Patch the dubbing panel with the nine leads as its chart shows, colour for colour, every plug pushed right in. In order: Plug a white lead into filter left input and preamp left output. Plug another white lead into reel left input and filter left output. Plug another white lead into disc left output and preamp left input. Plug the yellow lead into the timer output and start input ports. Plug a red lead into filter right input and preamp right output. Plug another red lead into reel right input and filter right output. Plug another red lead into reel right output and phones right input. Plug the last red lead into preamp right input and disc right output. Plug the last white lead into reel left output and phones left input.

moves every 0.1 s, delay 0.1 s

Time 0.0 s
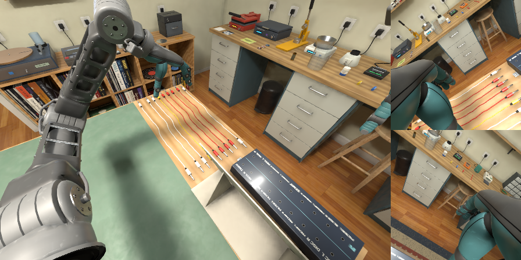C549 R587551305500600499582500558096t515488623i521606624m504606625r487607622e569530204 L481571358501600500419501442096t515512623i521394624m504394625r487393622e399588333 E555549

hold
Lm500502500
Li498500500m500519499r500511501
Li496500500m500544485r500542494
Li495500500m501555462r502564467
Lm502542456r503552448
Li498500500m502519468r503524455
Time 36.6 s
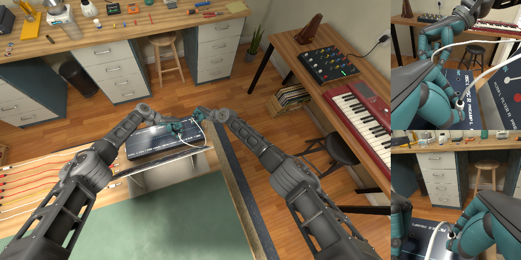C565 R497693354442579480469501595001t516535624i517557625m507545562r490543555e571621267 L477692333538577449419501441001t515464624i516441626m507454562r490457555e424615269 E500565

R503513497t504534483 Lt504472487i503530485
R503514496 Lt505469485i504533483
L500499500t506468484i506534482
Li506533482
R501508497
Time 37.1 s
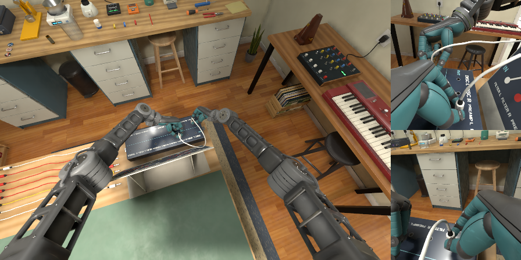C565 R497693355441578480469500595001t519535624i517557625m507545562r490543555e570621267 L477692333538577449419501441000t515464624i516442626m507455562r490457555e424615269 E500565

R500504498
R500502499
R499501500
R499501500
hold
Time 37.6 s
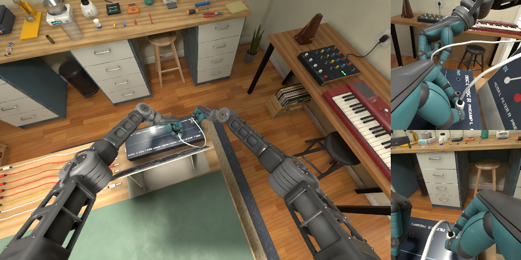C565 R497693355442579480469501595001t518535624i517557625m507545562r490543555e571621268 L477692334538577449419501441000t515464624i516442626m507455562r490457555e424615269 E500565

R500501500
hold
Rt501526489i504476489 Lt505475489i504526488
R500503500t500509497i501491497 L500501500t502491497i501509497
R500504500t500499500i500501500 L500502500t500501500i500499500
Rt500497500i500503500 L500501500t500503500i499497500
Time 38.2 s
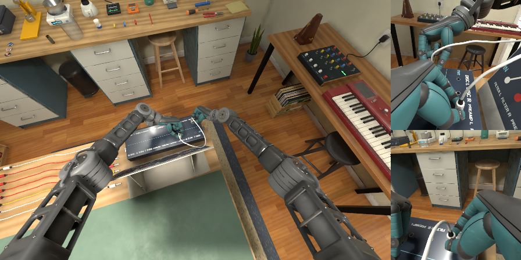C565 R497693355442579480469501595002t518534624i516557625m507545562r490543555e571621268 L477692334538577449419501441002t515465624i517441626m507455562r490457555e424615269 E500565

R500503499t500496500i500505500 Lt500504500i499495500
R499499500t498494500i499507500m500499505r500498505 L499500500t500507500i499493499m500501505r500502504
R501496501t498496500i499507500m500499504r500497506 L499497501i499495499m500501504r500503506
R508488503t498498500i499503500m500499508r500497507 L495489507t500503500i499498500m499501508r500503507
R514479505t498500500m500500504r500499506 L491480512m499500505r500501506
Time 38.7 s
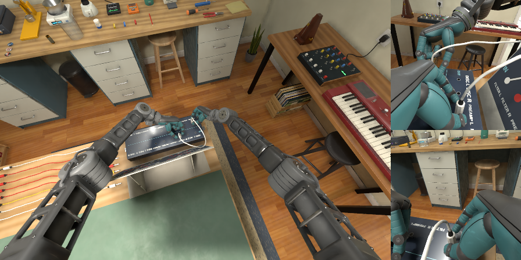C565 R497693355442579480469502595012t517528624i516566625m507544566r490540560e571621268 L477691334538577449419501441012t515472624i515434625m507456566r490459560e424615269 E500565

R520469507501500498500 L487470512501499503500i500501500r500500505e472486502
R521462507501500495500m500500502r500501503 L483464508502497506500m500500502e454483498
R519461505502500493500 L481462501502495508500m500500502
R516462504503500491500m500500502 L484462494503495510500m500500502
R515463503503500489500m500500502e524475507 L485462488504494511500m500500502
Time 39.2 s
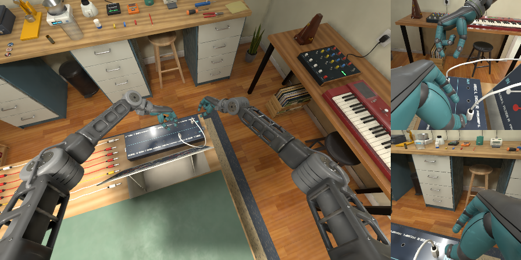C565 R507675358449584483470501595012t515528624i515566625m507543571r490540566e586614269 L469674338532582453423495437012t515472624i515434625m506457572r490460566e407607268 E500565

R515459504504499488500m500500502e521472508 L484458485505493513500m500500502
R516455505505499487500m500500502e519472508 L482454484505492514500
R516454504504500486500e516472507 L482453483505492515500
R515456503504500486500 L483456483505493515500
R513463503504499489500 L486462486504494512500
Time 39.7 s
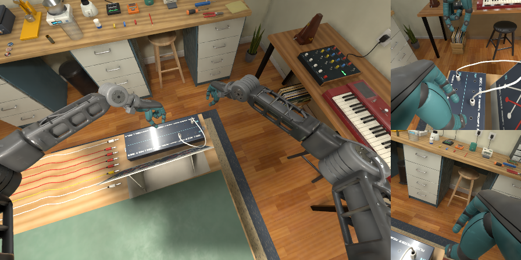C565 R517652361470595490470500595011t515528624i515566625m507543573r490540566e597600273 L459651330515593465435482426012t515472624i515434625m506457574r490460566e383589259 E500565

R510473503503499492500 L489473490502495509500
R505486501501500495500 L495486495501497505500
hold
L500500499
hold
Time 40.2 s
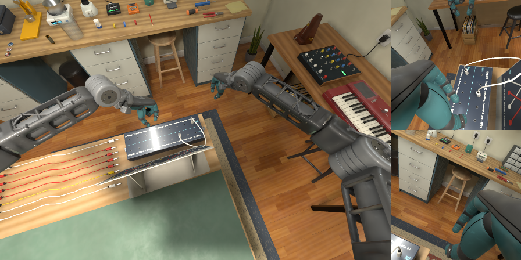C565 R520642362480598494469500595011t515528624i515566625m507543574r490540566e600593275 L455641326506595469442478421012t515472624i515434625m506457574r490460566e377581255 E500565

hold
hold
hold
R499501500
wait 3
B500502501
B498508502
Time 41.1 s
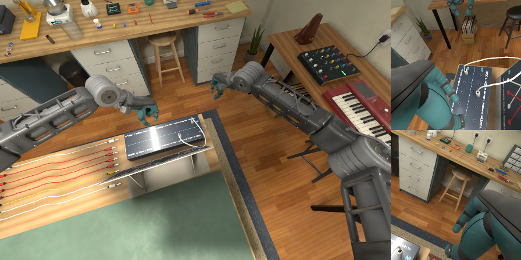C565 R520643362480598494469500595011t515528624i515566625m507543574r490540566e599593275 L454641326506595469442478421012t515472624i515434625m506457574r490460566e377582255 E500565

B495515504
B493522507
B492529509
B490536511
B488542513
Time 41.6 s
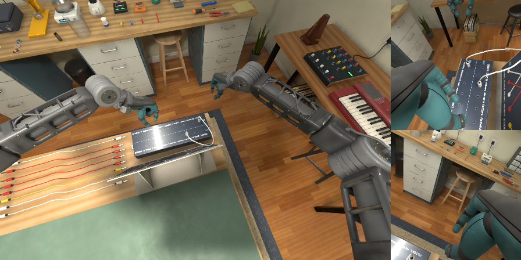C565 R520643362480598494469500595011t515528624i515566625m507543574r490540566e599593275 L455641326506595469442478421012t515472624i515434625m506457574r490460566e377582255 E500565

B486548515
B486554516
B486559517
B485562519
B485565520
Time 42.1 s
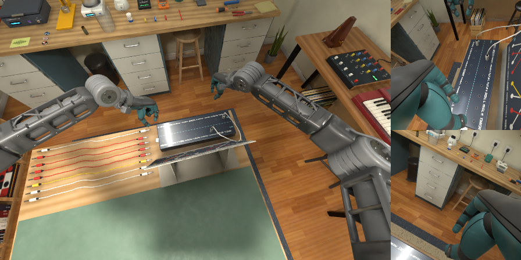C565 R520642362480598494469500595011t515528624i515566625m507543574r490540566e599593275 L455641326506595469442478421012t515472624i515434625m506457574r490460566e377582255 E500565

B486568520
B487570520
B487571521
B488571521
B490570521
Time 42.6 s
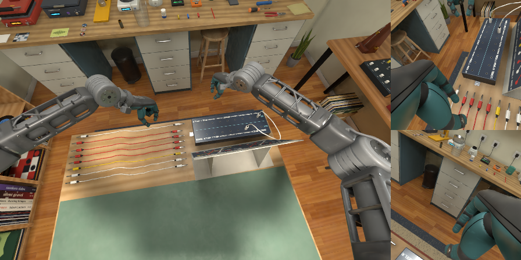C565 R520642362480598494469500595011t515528624i515566625m507543574r490540566e599593275 L454641326506595469442478421012t515472624i515434625m506457574r490460566e377582255 E500565

B492568520
B493565520
B494562519
B495558517
B496554515
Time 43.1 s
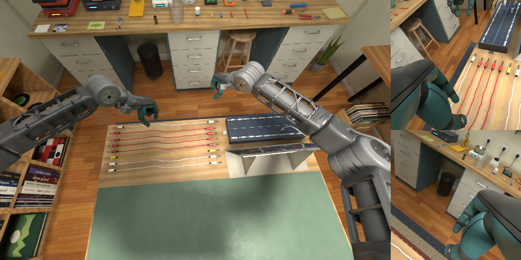C565 R520643362480598494469500595011t515528624i515566625m507543574r490540566e599593275 L454641326506595469442478421012t515472624i515434625m506457574r490460566e377581255 E500565

B497548514
B498542512
B499535510
B500528508
B500520507
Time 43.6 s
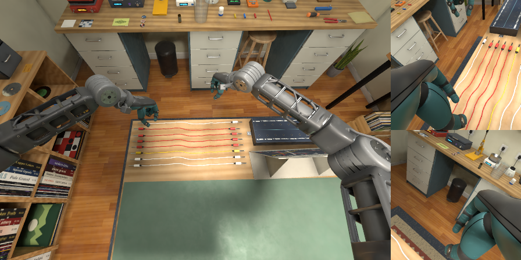C565 R520643362480598494469500595011t515528624i515566625m507543574r490540566e599593275 L454641326506595469442478421012t515472624i515434625m506457574r490460566e377582255 E500565

B499511504
hold
hold
hold
hold
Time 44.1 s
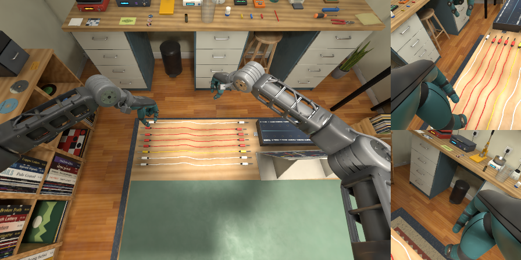C565 R520643362480598494469500595011t515528624i515566625m507543574r490540566e599593275 L455641326507595469442478421012t515472624i515434625m506457574r490460566e377582255 E500565

hold
hold
R504505493501501496500 L499505497502499503500
R508512484501502492500 L497512492504497507500
R512519474501503488500 L495519487505496511500
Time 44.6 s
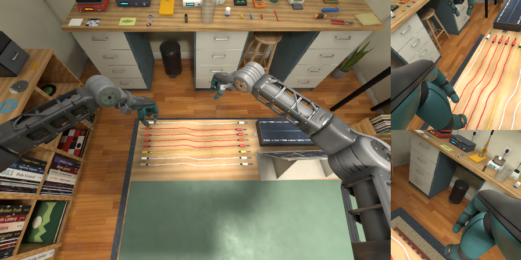C565 R521643361482598495470500595011t515528624i515566625m507543574r490540566e600593274 L454642326505595470443478421012t515472624i515434625m506457574r490460566e377582255 E500565

R515522469502503486500 L494522485507495514500
R516523467503503484500 L494523484508494515500
R516524467502503484500 L494524484508494515500
R515524467502504484500 L493524485507495515500
R515524467502504484500e504504495 L494524485507495515500
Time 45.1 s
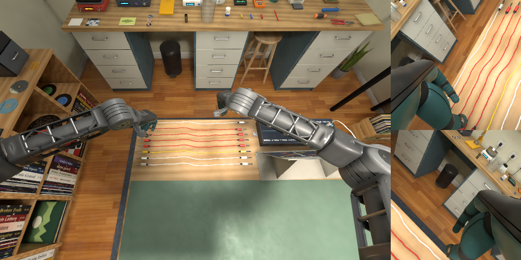C565 R530655345508600499476503597011t515528624i515566625m507543574r490540566e607596270 L450654318483597481457476413012t515472624i515434625m506457574r490460566e376583254 E500565

R516524468502503484500 L494525484508495515500
R516524468502503483500 L495525485508495515500
R516525467502504483500 L494525485508494515500
R515525467502504484500 L494524485508494515500e514514510
R515525467502503484500 L494524484508495515500
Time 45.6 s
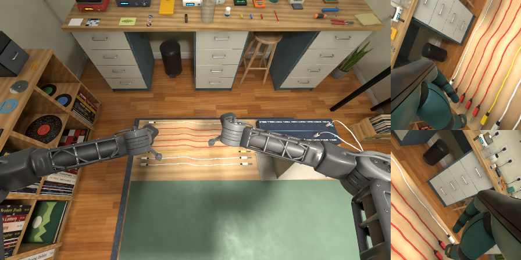C565 R540668328537593502483504599011t515528624i515566625m507543574r490540566e608600267 L446667311459591491473478406012t515472624i515434625m506457574r490460566e380590256 E500565

R516525468502503484500e493512498 L494524485508495516500
R516526468502504484500e491512499 L494526485508495516500
R515526469502504483500 L494526486508495515500
R513525471502503483500 L494526487507494515500
R511525475502503484500 L495526488507494515500
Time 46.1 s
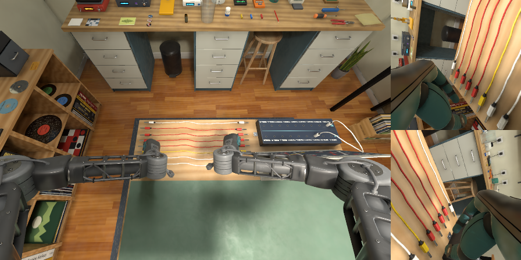C565 R550681310563578503491503600011t515528624i515566625m507543574r490540566e604607265 L442680303435576498488487402012t515472624i515434625m506457574r490460566e390600261 E500565

R510526480502504484500 L497526491508495515500
R508525484502504485500 L498525492507495515500
R505521488502503487500 L498520494506496512500e528519503
R504515491501502490500 L499515496505497509500
R501508496501501495500 L499508499503498505500
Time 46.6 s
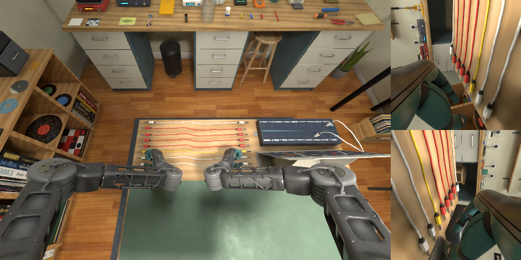C565 R556693300582557502498500600011t515528624i515566625m507543574r490540566e593617264 L440692298418557498500498400012t515472624i515434625m506457574r490460566e405613263 E500565

R500503499
hold
R500500500
hold
hold
R501500500
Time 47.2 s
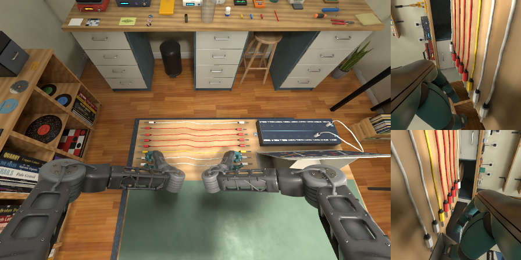C565 R556695299585553502499499600011t515528624i515566625m507543574r490540566e591619263 L439694298415553498502500400012t515472624i515434625m506457574r490460566e408615263 E500565

R502500500
hold
hold
hold
R508507499 L492508498
R516515498499499499500 L485516497
